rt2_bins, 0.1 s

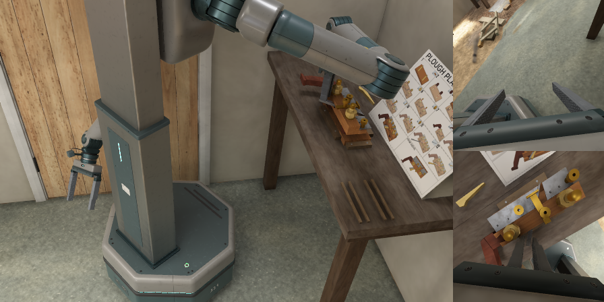R 470 -332 889, 0 0 -100, -97 -25 0, 20. L -256 251 392, -56 -31 -77, -17 95 -26, 128. Base. Camera -753 -1030 1845, 53 51 -67, 71 -70 3

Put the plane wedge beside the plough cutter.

0 129 129 145 128 128 128 215 128 128 128 128 128 128 0 128 128 128
